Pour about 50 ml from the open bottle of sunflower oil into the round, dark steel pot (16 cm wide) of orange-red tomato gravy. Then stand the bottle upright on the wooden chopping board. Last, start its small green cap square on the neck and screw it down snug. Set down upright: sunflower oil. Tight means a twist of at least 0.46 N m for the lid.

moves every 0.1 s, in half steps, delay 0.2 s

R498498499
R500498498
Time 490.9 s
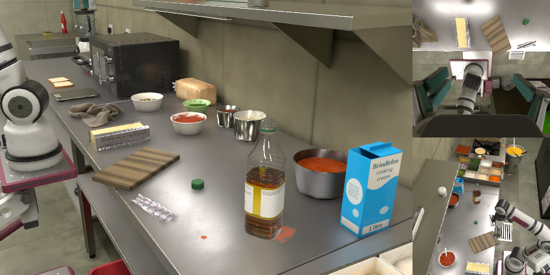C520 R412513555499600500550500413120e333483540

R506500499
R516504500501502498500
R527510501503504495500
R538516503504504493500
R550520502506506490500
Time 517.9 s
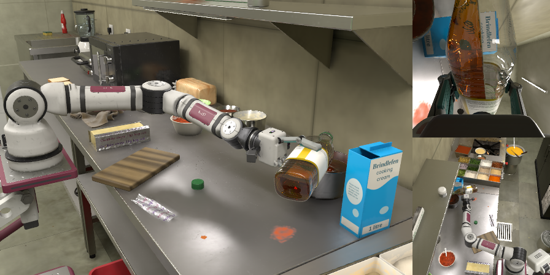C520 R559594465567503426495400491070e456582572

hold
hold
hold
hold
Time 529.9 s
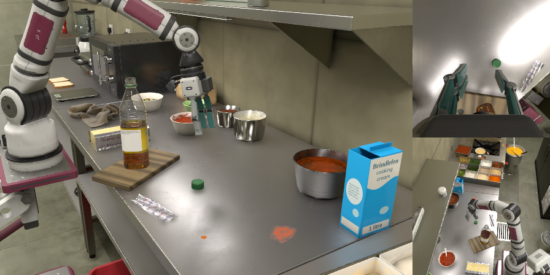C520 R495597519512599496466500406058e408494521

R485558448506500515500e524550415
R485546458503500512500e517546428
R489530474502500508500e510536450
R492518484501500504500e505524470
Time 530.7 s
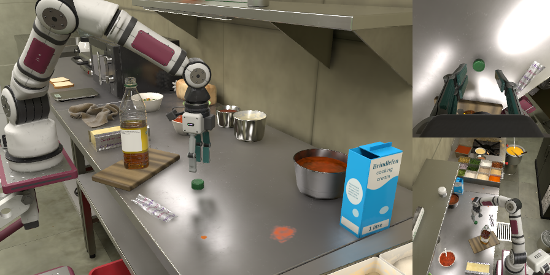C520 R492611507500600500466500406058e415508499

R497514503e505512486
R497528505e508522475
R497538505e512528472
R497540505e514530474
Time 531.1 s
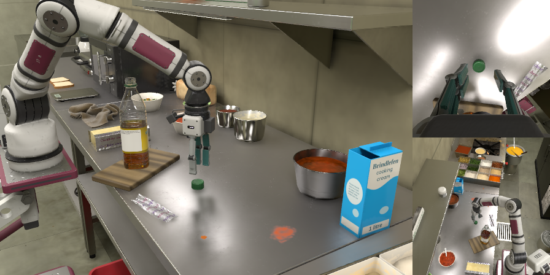C520 R491616508500600500466500406054e416510496

R497538505e514526482
R497532503e512520491
R498528500
R498518500
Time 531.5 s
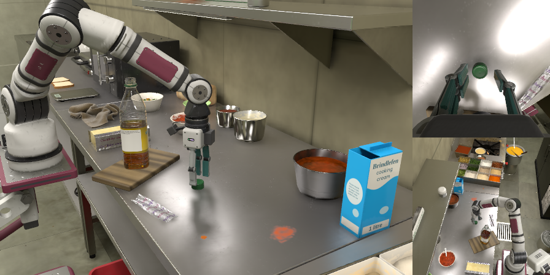C520 R491624509500600500466500406054e419516492

R496510501
R498502500
R498498500
hold
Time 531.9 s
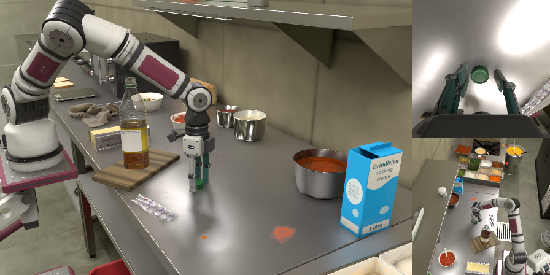C520 R491627509500600500466500406054e420518492

hold
hold
R498500500
R498504500
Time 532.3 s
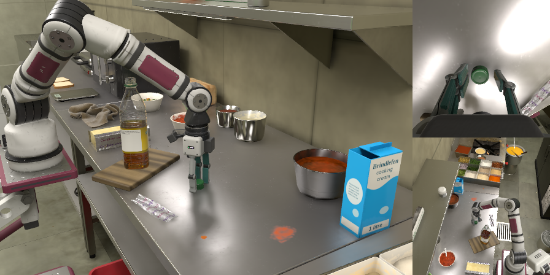C520 R491627509500600500466500406054e420518492

R498506500
R498496500
hold
hold
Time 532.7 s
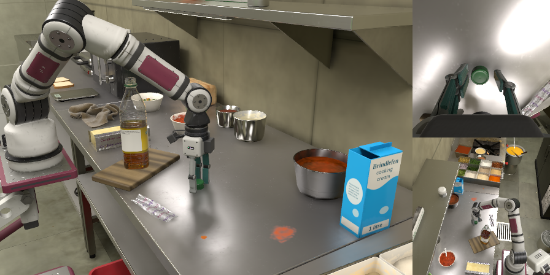C520 R491627509500600500466500406054e420518491

hold
hold
hold
R497492503500500500492
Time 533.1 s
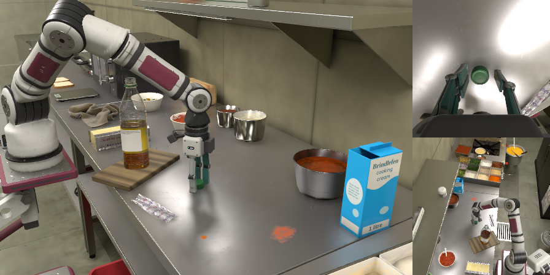C520 R491627509500600500466500406054e420518491

R495490505498500500466
R497490505
hold
hold
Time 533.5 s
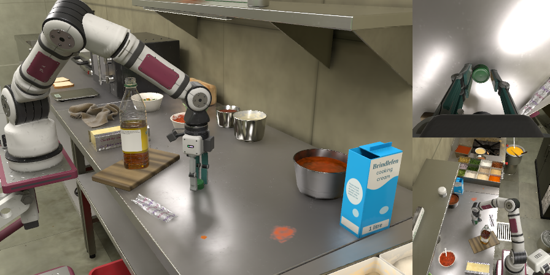C520 R491627510500600499466499406034e420517492

hold
hold
R498488500
R498478500
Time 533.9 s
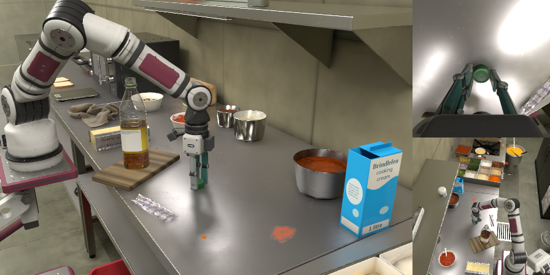C520 R491626510500600499466499406034e420517492

R496462501
R492448502
R485430506
R478414512502498500500
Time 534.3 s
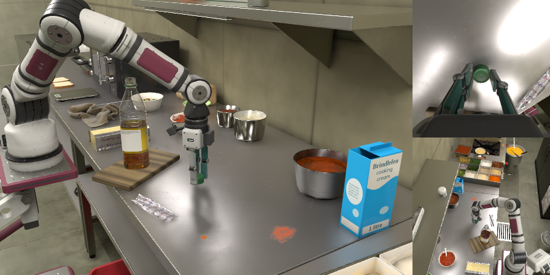C520 R491620510500600499466499406034e417514493

R471406518502496500500e451462502
R464404520500494502500e447464501
R460402521500494502500e446468497
R457402525500494502500e444474492
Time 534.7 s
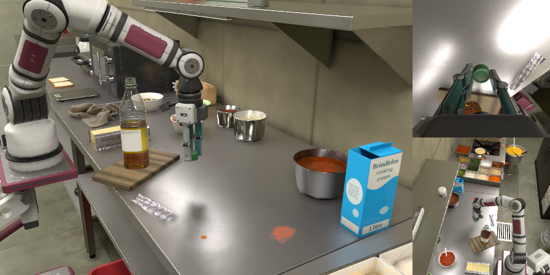C520 R485601513500600500469500405034e406505495

R456404523500494502500e446480491
R455402526502494500500e449488486
R453404526502494501500e453496479
R451406527500492502500e458492488
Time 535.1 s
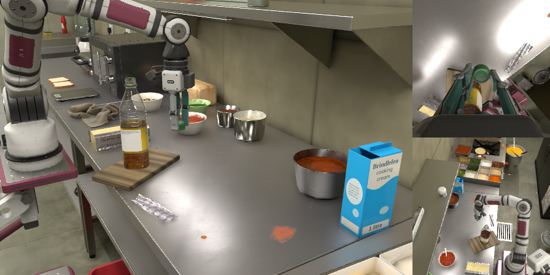C520 R475577519501600500474500404034e394500493

R450406529500490502500e460496488
R448408530500490500500e463496491
R447416528500488502500e471502485
R444420531500488502500e474500488
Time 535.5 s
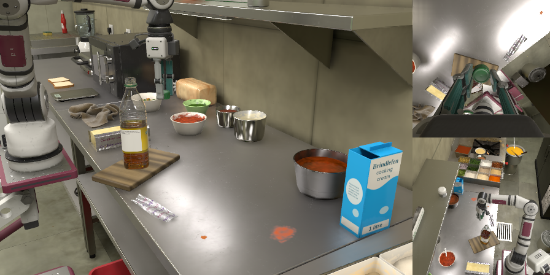C520 R465560525501600500480500402034e384498491

R446438530500488502500e470496497
R444456533500488502500e469492502
R446476532500490502500e470496497
R448492530502490500500e473500492
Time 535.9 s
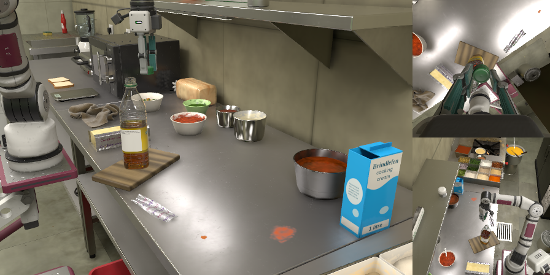C520 R454547531500600500489500401034e377497490

R456502523502490500500e477504489
R466504519500492502500
R477504514500496502500
R484502508
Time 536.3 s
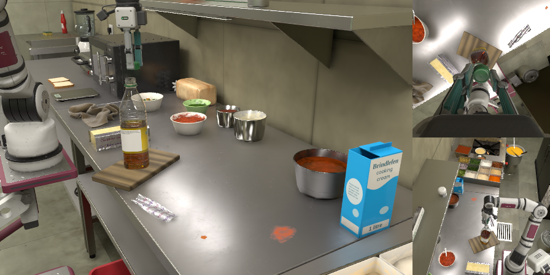C520 R444547537500600500496500400034e372497488

hold
R496496501500498500500
hold
hold
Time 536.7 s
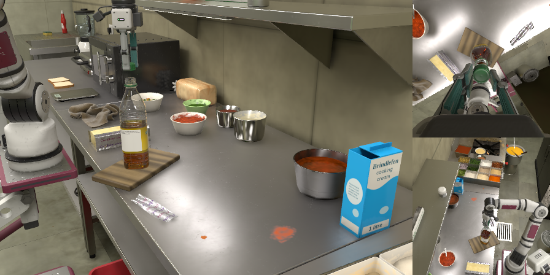C520 R443548538500600500497500400034e372497488

hold
hold
R500500498
hold
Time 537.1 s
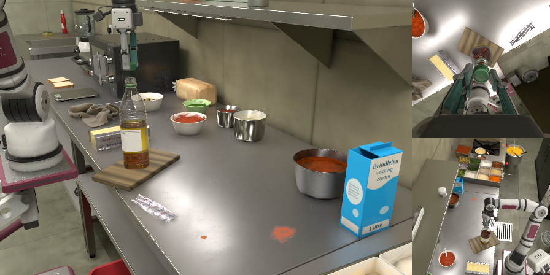C520 R443548538500600500497500400034e372498488

hold
hold
R498502500
R500510500
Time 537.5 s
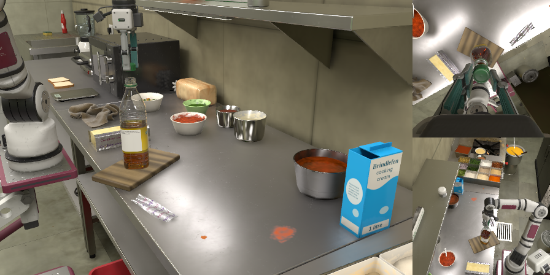C520 R443548538500600500497500400034e372498487

R500516500
R500518498
R500514498
R498508500
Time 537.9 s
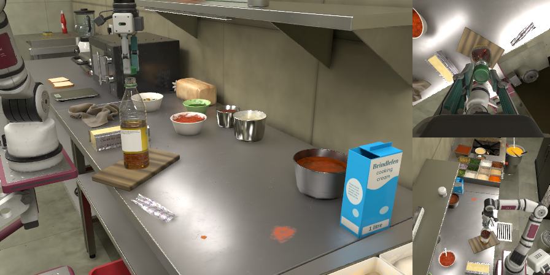C520 R443552538500600500497500400034e373498486

Re495496503
hold
hold
hold
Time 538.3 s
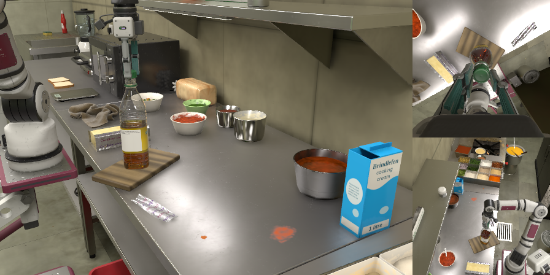C520 R443553538500600500497500400034e372498487

R498500499
R498504499
R500508498
R500508500
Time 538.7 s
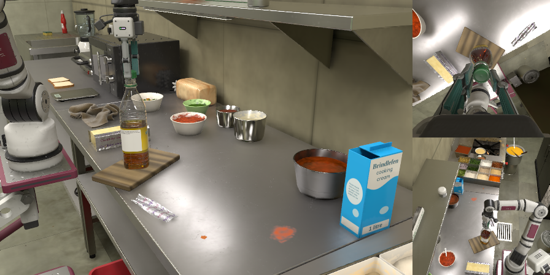C520 R443554538500600500497500400034e372498486

R498496500
hold
hold
hold
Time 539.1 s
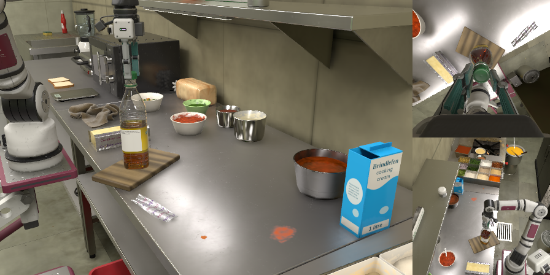C520 R443554538500600500497500400034e373499486

hold
hold
hold
hold
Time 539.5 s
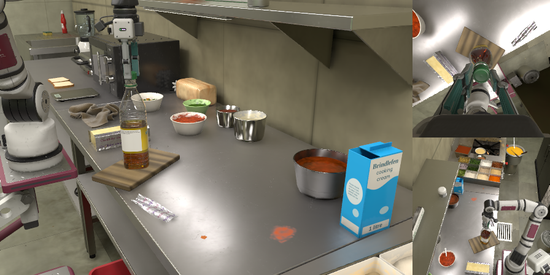C520 R443554538500600500497500400034e373499486

R498496500
R499494502
R499496502
R498500500
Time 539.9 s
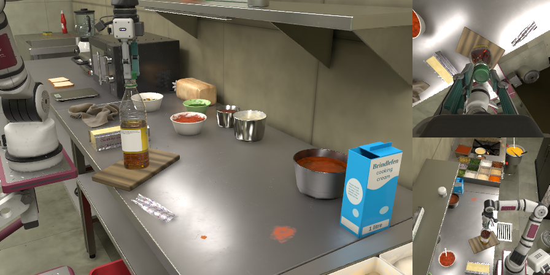C520 R443554538500600500497500400034e373498486

R498504500
R498504500
R498498500
hold
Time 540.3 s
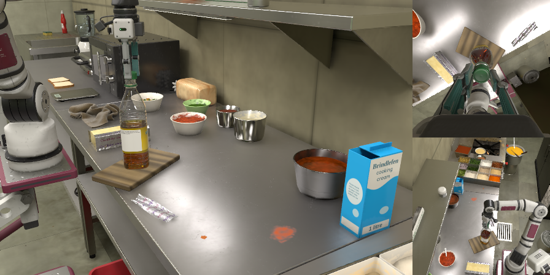C520 R443554538500600500497500400034e373498486

hold
hold
hold
hold
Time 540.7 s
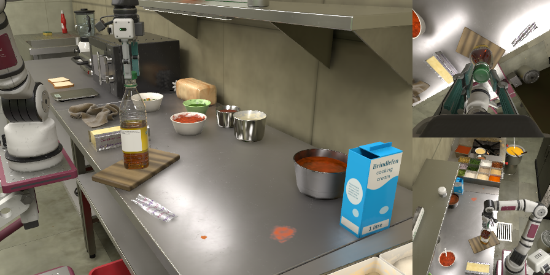C520 R443554538500600500497500400034e373499486

hold
hold
R498502499
hold
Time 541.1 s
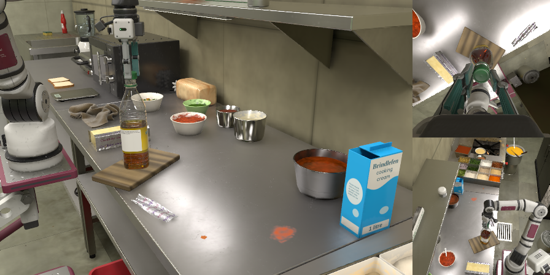C520 R443554538500600500497500400034e373499486

hold
R498504500
hold
hold
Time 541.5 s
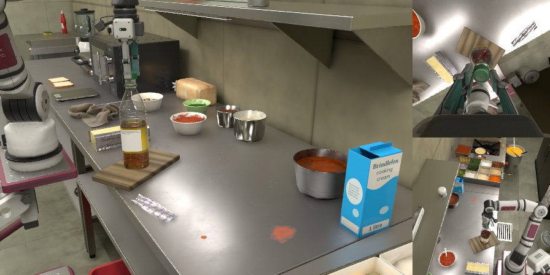C520 R443554538500600500497500400034e373499486

R498500499
R498496499
hold
R498496499
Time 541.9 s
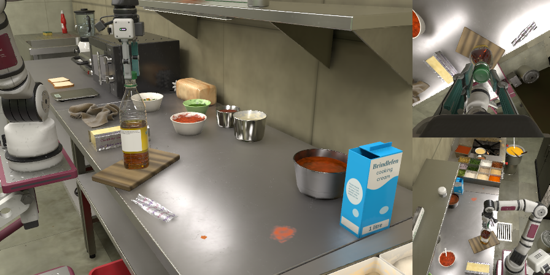C520 R443554538500600500497500400034e373499486

hold
hold
hold
R498500500
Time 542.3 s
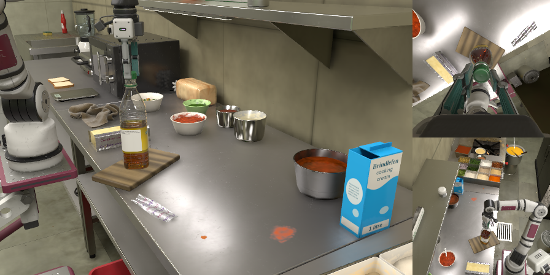C520 R443554538500600500497500400034e373499486

R498502500
R498504500
R498504500
R498504499
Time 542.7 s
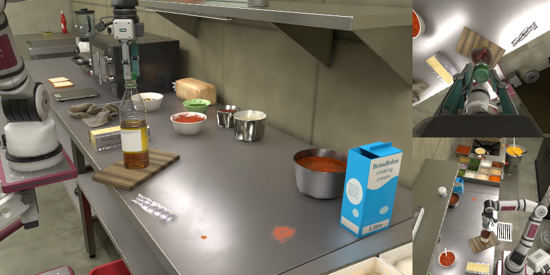C520 R443555538500600500497500400034e373499486

R498504499
R498504500
R498502500
R498500500
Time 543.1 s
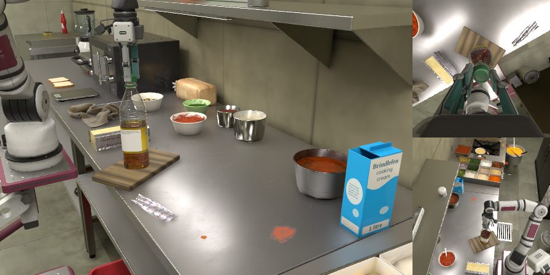C520 R443557538500600500497500400034e373499485

hold
hold
R498500500500520500500
R498504500500554500500
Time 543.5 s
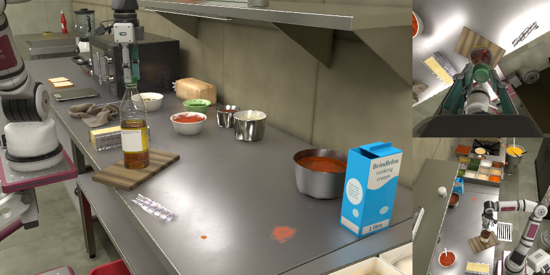C520 R443557538500600500495500400034e373499485

R498506500500578500500
R498508499502586500500
R498506499501586498500
R498506499500588500500
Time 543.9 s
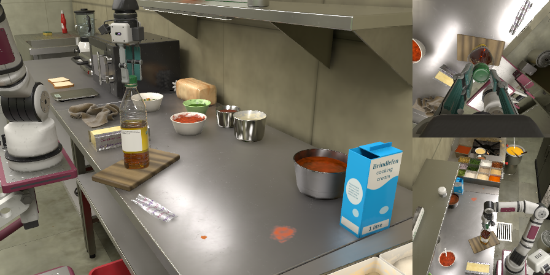C520 R443557538500600500443500418034e368493493

R500508498500588500500
R500506498500588498500
R498506499500586498500
R498506499500586498500
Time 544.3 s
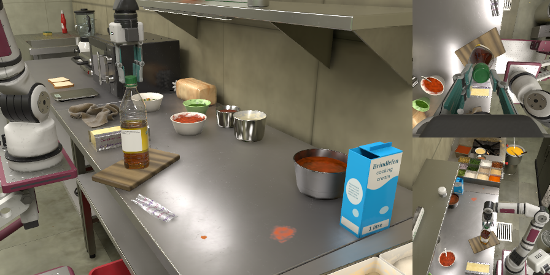C520 R443557538500600500405500469034e363487504

R500508498500586498500
R500506498500588498500
R500506498500588498500
R499506496500586498500
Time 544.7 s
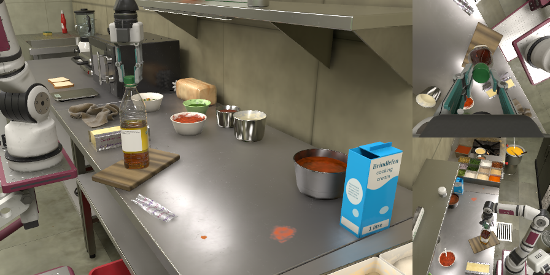C520 R443557538500600500403500524034e360484513

R499508496498588499500
R497506497498588499500
R498506499498586499500
R497506497498588500500
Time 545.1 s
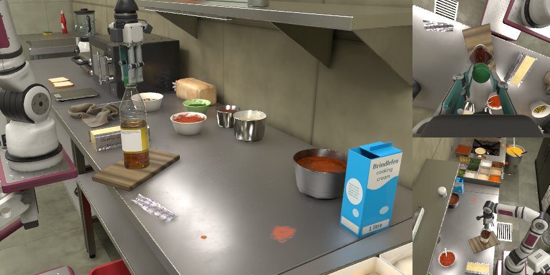C520 R443558538500600501443500582034e359482519

R497508497498588500500
R497508497498586500500
R498506499498586500500
R497506497498586500500
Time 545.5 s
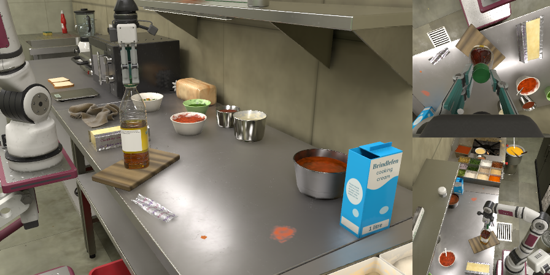C520 R444558538500600501503499600034e359482518

R495508497498588500500
R496508499498588500500
R496506499499586502500
R496506499499568502500
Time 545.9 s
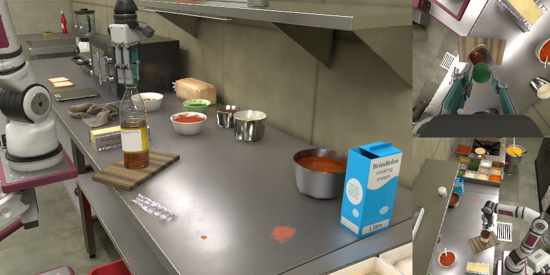C520 R444558538501600501556499583034e358482518

R496506499499532502500
R496506499499510502500
hold
hold
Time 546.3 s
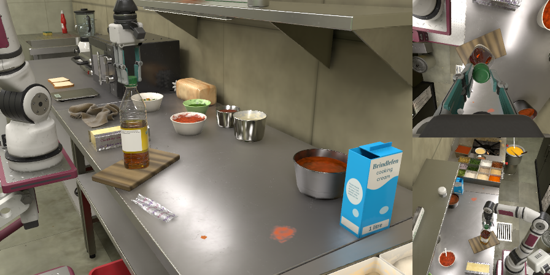C520 R444558538501600501578499562034e358482518

R496510499
R496514499
R496520499
R496526499
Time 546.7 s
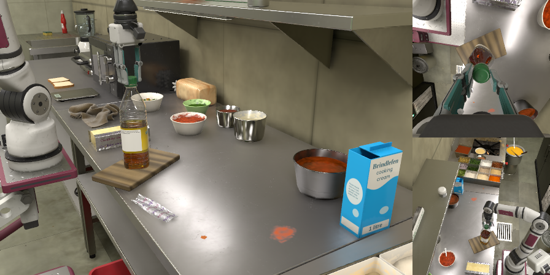C520 R444558538501600501578499562034e359482518

R496530499
R496532499
R496534499
hold
